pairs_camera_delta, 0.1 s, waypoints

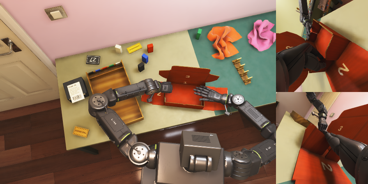R 386 43 1483, -53 16 83, -77 -51 -39, 25, tips 48 87 61, 22 121 81, 3 129 86, -14 121 82, -34 103 71. L 169 -17 1477, 9 -7 99, -99 -11 8, 0, tips 9 -32 104, 14 -46 106, 6 -38 53, -9 -36 47, -18 -35 43. Base. Camera 1448, -5 -31 -95

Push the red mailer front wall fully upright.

R: position x=-2 y=+4 z=+14 rotation rx=-0.8 ry=+0.8 rz=-0.3 grip=+4 thumb thumb_x=-2 thumb_y=-3 thumb_z=+6 index index_x=+0 index_y=+0 index_z=+0 ring ring_x=+0 ring_y=-1 ring_z=+1 little little_x=-1 little_y=-3 little_z=+4 | L: position x=-14 y=-6 z=-36 rotation rx=-0.9 ry=-0.2 rz=-0.1 grip=+2 thumb thumb_x=+1 thumb_y=+4 thumb_z=-1 index index_x=-1 index_y=-5 index_z=-1 middle middle_x=+0 middle_y=+0 middle_z=+2 ring ring_x=+0 ring_y=+0 ring_z=+1 little little_x=+0 little_y=+0 little_z=+1 | base forward=+1 left=+0 turn_left=+0.1
